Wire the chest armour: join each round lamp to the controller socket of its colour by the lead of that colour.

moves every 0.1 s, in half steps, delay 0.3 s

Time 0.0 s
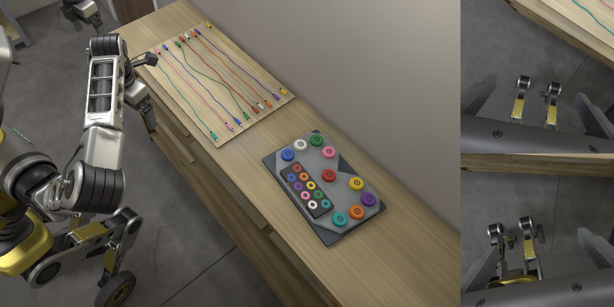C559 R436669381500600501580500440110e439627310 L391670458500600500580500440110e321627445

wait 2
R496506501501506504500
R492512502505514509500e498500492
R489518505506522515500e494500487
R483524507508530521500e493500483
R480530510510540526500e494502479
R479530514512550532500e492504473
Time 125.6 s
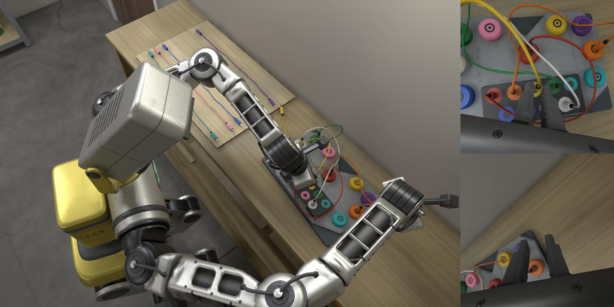C559 R601690323546586524519517403023e519653266 L555710353551585510518500402011e483652405

L500510500
L500508500
L498508501
L498516501
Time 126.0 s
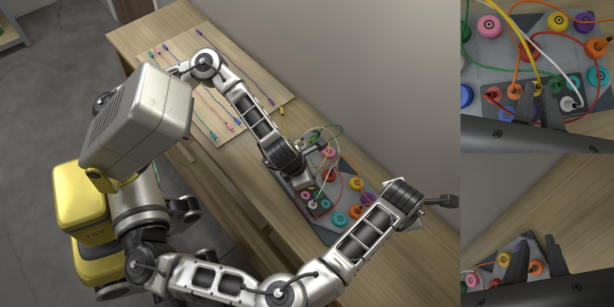C559 R601690323546586524519517403023e519653266 L554712353551585510518500402011e484653405

L500524500
L500532500
L499542502
L496548501
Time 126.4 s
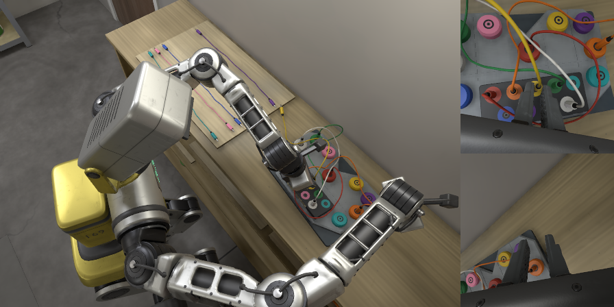C559 R601690323546586524519517403023e519653266 L554712353553584509518499402011e484653406

L497548503
L498538501
hold
hold
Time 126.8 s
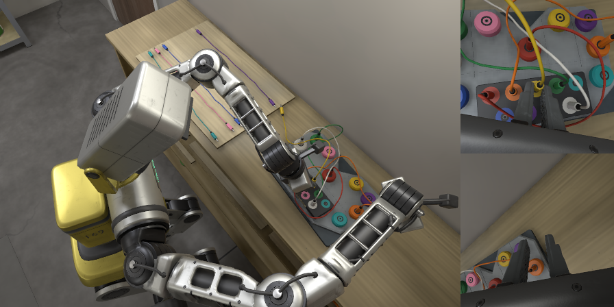C559 R601690323546586524519517403023e519653266 L554717353553585510518500402011e484655405

hold
hold
L498512501499500504510
L500502500499500504508
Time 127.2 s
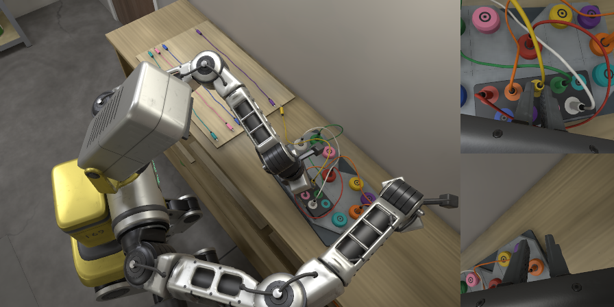C559 R601690323546586524519517403023e519653266 L554717353553584510518500402010e485655405

L507486502
L511466503
L513464502
L513472502
L509484502
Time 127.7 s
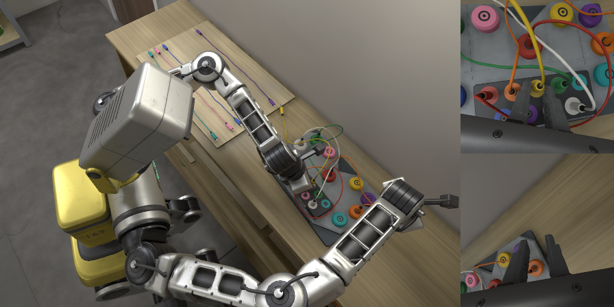C559 R601690323546586524519517403023e519653266 L555715354552585510518500402018e484654405

hold
hold
L500500500500500500481
hold
